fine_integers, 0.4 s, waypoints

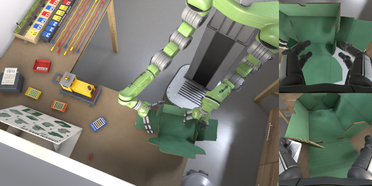R 586 -87 845, -15 84 -52, 98 19 2, 126, tips 19 -101 127, 18 101 129, -18 103 128, -18 -102 128. L 530 99 954, 21 -3 -98, -34 93 -10, 78, tips 18 47 147, 18 -47 147, -18 -48 147, -18 47 147. Base. Camera 1019 27 2281, -33 -19 -92, -55 84 2
58571,-8704,84491,-14103,-17279,-8174,12610,1867,-10050,12719,1842,10133,12921,-1842,10253,12841,-1842,-10235,12848,53012,9898,95373,-5297,28866,-998,7810,1835,4693,14656,1842,-4717,14673,-1842,-4752,14671,-1842,4748,14669,0,0,0

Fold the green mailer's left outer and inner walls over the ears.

58705,-9350,84045,-15112,-18548,-7330,12610,1867,-10074,12696,1842,10181,12841,-1842,10227,12828,-1842,-10212,12822,54759,5365,88820,-5512,30026,246,7802,1836,4663,14656,1842,-4750,14629,-1842,-4752,14674,-1842,4720,14674,-9,-2,1
